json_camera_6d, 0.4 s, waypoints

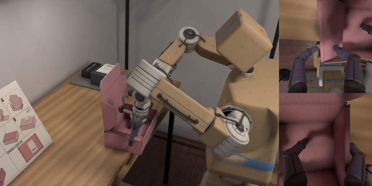R -22 125 1559, -37 71 60, 37 -47 80, 94, tips 0 -55 146, 0 56 146. L -24 185 1353, -18 78 59, 29 -53 79, 41, tips 0 29 146, 0 -28 147. Base. Camera 897, 3 -87 -49
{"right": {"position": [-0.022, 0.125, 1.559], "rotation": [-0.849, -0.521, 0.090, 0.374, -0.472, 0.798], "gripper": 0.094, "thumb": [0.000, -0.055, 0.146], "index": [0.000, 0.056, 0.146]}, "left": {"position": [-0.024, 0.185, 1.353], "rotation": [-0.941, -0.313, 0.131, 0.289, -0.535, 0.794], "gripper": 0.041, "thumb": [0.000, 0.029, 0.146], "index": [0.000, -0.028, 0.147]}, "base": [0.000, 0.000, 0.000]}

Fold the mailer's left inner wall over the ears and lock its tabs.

{"right": {"position": [-0.021, 0.134, 1.563], "rotation": [-0.858, -0.507, 0.080, 0.371, -0.506, 0.778], "gripper": 0.105, "thumb": [0.000, -0.066, 0.145], "index": [0.000, 0.056, 0.146]}, "left": {"position": [-0.057, 0.204, 1.384], "rotation": [-0.838, -0.546, 0.017, 0.293, -0.423, 0.857], "gripper": 0.018, "thumb": [0.000, 0.023, 0.145], "index": [0.000, -0.018, 0.145]}, "base": [0.000, 0.000, 0.001]}
